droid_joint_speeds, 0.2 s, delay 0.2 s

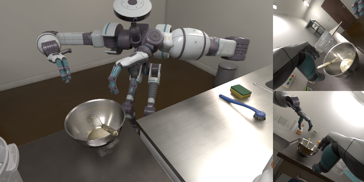R joints 121 84 -75 128 99 -23 -3, 668 -226 154, 44 45 -78, 55 56 63, 69, tips 21 13 153, 30 103 155, 6 103 154. L joints -38 123 94 121 57 -55 38, 769 128 205, 51 0 -86, -71 56 -43, 70, tips 21 -13 153, 30 -103 155, 6 -103 155. Torso joints 288. Camera 1346 365 616, -79 -25 -56, -27 96 -4

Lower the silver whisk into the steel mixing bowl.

[0.00, 0.00, 0.00, 0.00, -0.01, 0.00, 0.01, 0.41, 0.000, 0.000, 0.000, 0.000, 0.000, 0.000, 0.000, 0.000, 0.000, 0.00, -0.01, 0.00, 0.01, 0.00, 0.00, 0.00, 0.41, 0.000, 0.000, 0.000, 0.000, 0.000, 0.000, 0.000, 0.000, 0.000, 0.000]
